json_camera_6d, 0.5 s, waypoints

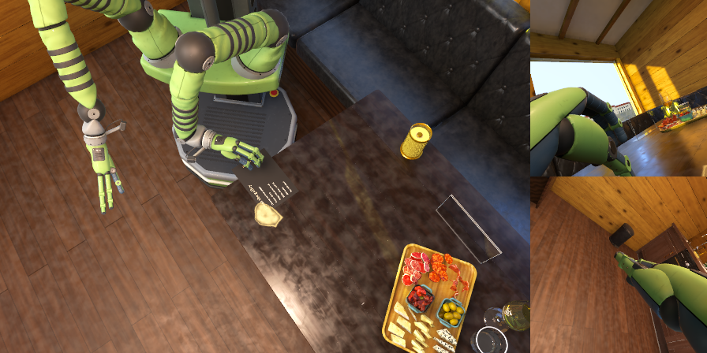R -522 3 1439, -19 46 86, 18 88 -43, 31, tips 63 122 85, 27 162 112, 4 174 119. L -39 -39 1444, 76 53 38, -56 22 80, 42, tips 15 -13 146, 23 -70 144, 6 -71 144. Camera 1417, -6 -39 -92
{"right": {"position": [-0.522, 0.003, 1.439], "rotation": [0.964, -0.073, 0.256, 0.181, 0.883, -0.433], "gripper": 0.031, "thumb": [0.063, 0.122, 0.085], "index": [0.027, 0.162, 0.112], "middle": [0.004, 0.174, 0.119]}, "left": {"position": [-0.039, -0.039, 1.444], "rotation": [-0.338, 0.819, -0.464, -0.561, 0.221, 0.798], "gripper": 0.042, "thumb": [0.015, -0.013, 0.146], "index": [0.023, -0.070, 0.144], "middle": [0.006, -0.071, 0.144]}}

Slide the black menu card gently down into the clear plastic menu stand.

{"right": {"position": [-0.522, 0.003, 1.439], "rotation": [0.964, -0.072, 0.257, 0.181, 0.883, -0.432], "gripper": 0.031, "thumb": [0.063, 0.123, 0.085], "index": [0.027, 0.162, 0.112], "middle": [0.004, 0.173, 0.119]}, "left": {"position": [-0.131, -0.054, 1.522], "rotation": [-0.410, 0.843, -0.348, -0.149, 0.315, 0.937], "gripper": 0.042, "thumb": [0.015, -0.011, 0.146], "index": [0.023, -0.070, 0.144], "middle": [0.006, -0.070, 0.143]}}
